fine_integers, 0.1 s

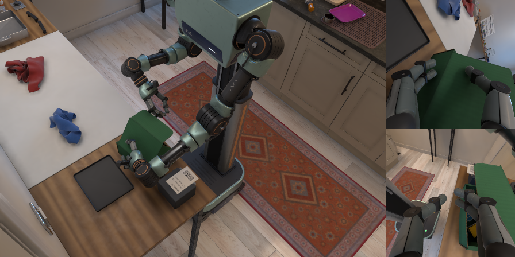R 308 -23 186, -12 81 -57, 95 27 18, 15, tips 0 -16 145, 12 15 146, -12 16 147. L 517 -5 101, -14 -87 -46, -47 -35 81, 56, tips 0 37 145, 12 -36 147, -12 -36 147. Base. Camera 844 720 1281, -42 -43 -80, -77 64 5
30764,-2281,18562,-13184,-19231,-8962,1460,0,-1623,14499,1151,1479,14637,-1152,1614,14683,51690,-502,10122,19711,-5911,1659,5569,0,3718,14479,1152,-3556,14677,-1151,-3565,14653,0,0,0

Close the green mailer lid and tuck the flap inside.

30757,-2375,17973,-13094,-19424,-8922,1585,0,-1644,14506,1151,1510,14648,-1152,1795,14666,51701,-491,10095,19709,-5936,1671,5612,0,3717,14580,1152,-3550,14685,-1152,-3502,14658,-8,5,4
